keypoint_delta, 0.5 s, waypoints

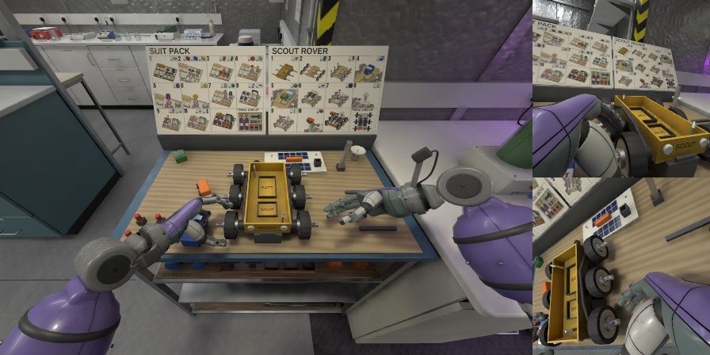R 164 376 255, -90 32 -30, 2 70 71, 76, tips 15 1 124, 24 92 125, 6 92 126, -10 41 66. L -102 407 254, 71 68 17, -2 27 -96, 76, tips 15 -1 124, 24 -92 125, 6 -92 125, -10 -41 59. Base. Head 0 45. Camera 1322, 0 70 71, 100 0 0

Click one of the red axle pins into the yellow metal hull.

R500500500500497496500503503t500500500i500500500m500500500r500500500 L454456476500500496500498504t500501500i500500500m500499500r500501506 B500500500
